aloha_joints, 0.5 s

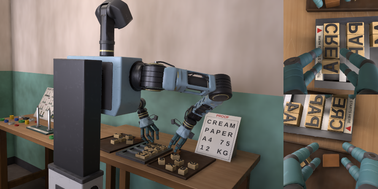R joints 84 46 -116 93 -68 44 -156, 452 -133 46, -7 45 -89, 99 15 0, 47, tips 19 -32 131, 19 31 131, -19 31 131, -19 -31 131. L joints 80 32 -110 98 -99 43 -113, 454 18 53, 9 -40 -91, -99 0 -10, 35, tips 19 26 131, 19 -26 131, -19 -26 131, -19 27 131. Torso joints 787. Base. Camera -718 -772 484, 79 60 -12, 60 -80 4
[1.392, 0.555, -1.917, 1.709, -1.736, 0.742, -1.974, 0.32, 0.019, 0.026, 0.131, 0.019, -0.026, 0.131, -0.019, -0.026, 0.131, -0.019, 0.027, 0.131, 1.464, 0.799, -2.031, 1.631, -1.194, 0.775, -2.723, 0.42, 0.019, -0.032, 0.131, 0.019, 0.031, 0.131, -0.019, 0.031, 0.131, -0.019, -0.031, 0.131, 0.787, 0.000, 0.000, 0.000]

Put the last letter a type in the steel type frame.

[1.365, 0.526, -1.913, 1.656, -1.688, 0.751, -2.015, 0.32, 0.019, 0.026, 0.131, 0.019, -0.026, 0.131, -0.019, -0.022, 0.130, -0.019, 0.022, 0.131, 1.435, 0.786, -2.030, 1.604, -1.196, 0.759, -2.739, 0.42, 0.019, -0.032, 0.131, 0.019, 0.032, 0.131, -0.019, 0.031, 0.131, -0.019, -0.031, 0.131, 0.787, 0.000, 0.000, 0.000]
